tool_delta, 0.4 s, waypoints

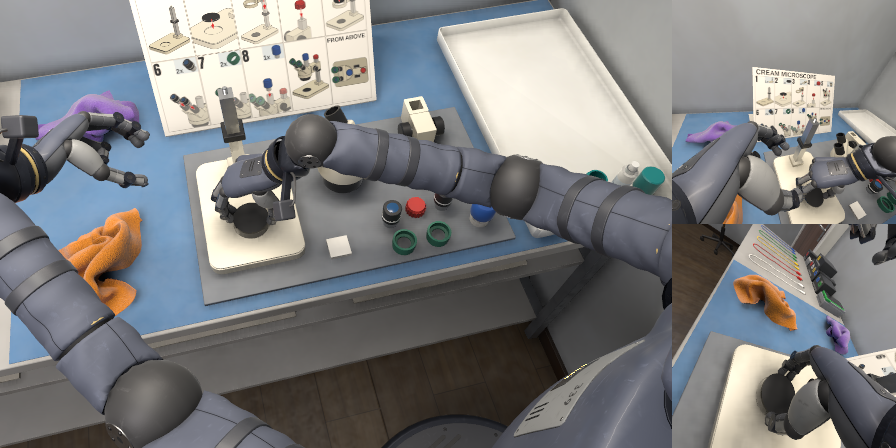R -126 814 506, 0 100 0, -99 0 16, 53, tips 16 12 124, 24 80 125, 7 80 125, -10 42 56, -22 42 51. L -255 624 477, 73 67 15, 20 0 -98, 56, tips 15 -12 124, 24 -82 125, 7 -82 125, -10 -40 66, -21 -39 59. Base. Camera 1671, 2 86 52, 100 -2 0

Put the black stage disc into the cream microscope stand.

R499500503499500500485t501511499i500495500m500494499r500500500l500500501 L500500500500500500501t500500500i500500500m500500500r500500500l500500500 B500500500
